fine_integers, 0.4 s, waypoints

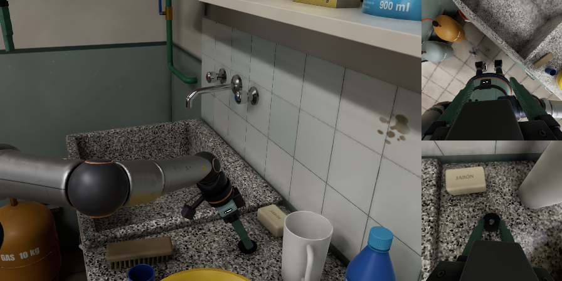R 359 -663 914, 27 -37 -89, -81 -59 0, 32. L 279 -53 1330, 0 0 -100, 0 -100 0, 80. Camera -368 -869 1512, 84 35 -42, 39 -92 2
35928,-66338,91434,25494,-13056,6174,3233,27945,-5321,132963,31399,28,-13,8000

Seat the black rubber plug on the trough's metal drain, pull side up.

36021,-66494,91082,25486,-13057,6172,3233,27946,-5307,132967,31399,30,-14,8000
